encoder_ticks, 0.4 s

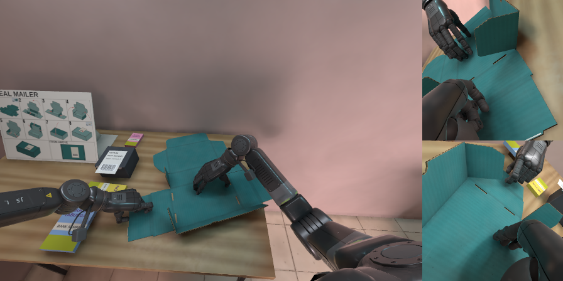R joints 24 23 -15 94 64 -92 -62, 428 -165 15, 1 2 -100, 10 100 2, 96, tips 16 -10 122, 21 106 124, 4 106 125, -13 107 122, -28 104 102. L joints 91 37 -131 92 -31 24 96, 419 114 0, 1 -8 -100, -3 100 -8, 32, tips 16 -14 107, 16 -78 107, 6 -44 75, -10 -40 66, -21 -39 60. Torso joints 335. Base. Camera 74 -26 613, 69 -26 -68, -34 -94 1
2316,2314,1877,3114,2773,1002,1346,96,16,-10,122,21,106,124,4,106,125,-13,107,122,-28,104,102,3084,2473,558,3098,1699,2320,3136,32,16,-14,107,16,-78,107,6,-44,75,-10,-40,66,-21,-39,60,335,0,0,2048

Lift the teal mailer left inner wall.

2315,2312,1865,3104,2758,1003,1346,96,15,-8,123,21,106,124,3,104,127,-13,107,122,-28,104,102,3040,2506,618,3091,1721,2350,3084,17,16,-19,105,15,-78,107,6,-44,75,-10,-40,67,-21,-39,60,334,0,0,2048
